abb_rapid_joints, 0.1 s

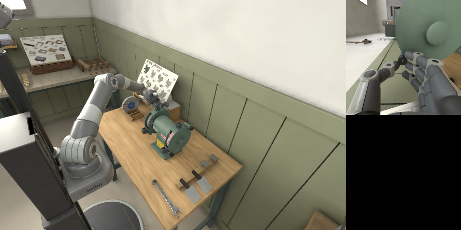R joints -50 64 -20 64 -106 138 -105, 624 170 236, 8 -100 -3, 1 3 -100, 13, tips 0 -22 176, 30 11 178, 0 14 179, -30 7 178. Torso joints 762. Base. Camera 34 -645 882, 52 62 -58, 79 -61 5
MoveAbsJ [-49.9,63.5,-19.7,64.4,-106.0,138.4,-104.7], vmax, fine, tool0;
g_MoveTo 13.0;
Set_thumb [0.0,-22.2,176.1];
Set_index [30.3,11.0,178.4];
Set_middle [0.0,14.1,179.0];
Set_ring [-30.3,6.9,178.3];
Set_torso [761.7];
Set_base [0.0,0.0,0.0];

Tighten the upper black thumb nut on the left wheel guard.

MoveAbsJ [-49.7,63.3,-19.4,64.1,-107.1,139.4,-96.1], vmax, fine, tool0;
g_MoveTo 0.0;
Set_thumb [0.0,4.8,163.1];
Set_index [30.3,-3.0,172.4];
Set_middle [0.0,-0.9,172.0];
Set_ring [-30.3,-6.1,171.3];
